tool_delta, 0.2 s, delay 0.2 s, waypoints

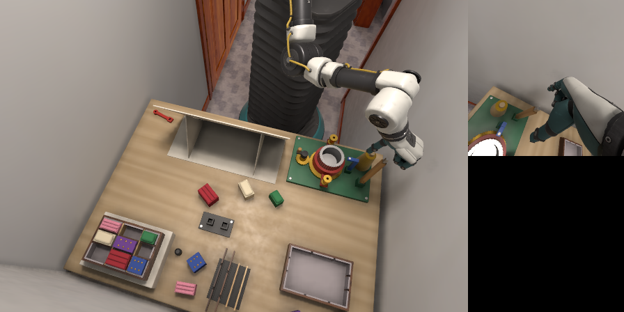R 440 707 343, 0 100 0, 94 0 -34, 70, tips 15 -12 123, 15 104 124, 7 43 74, -10 41 66, -21 39 60. Base. Camera 953, 0 90 44, 100 1 0

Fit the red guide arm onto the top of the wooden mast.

R466461494504500512482t500515501i499488501m500500500l500500500 B500500500
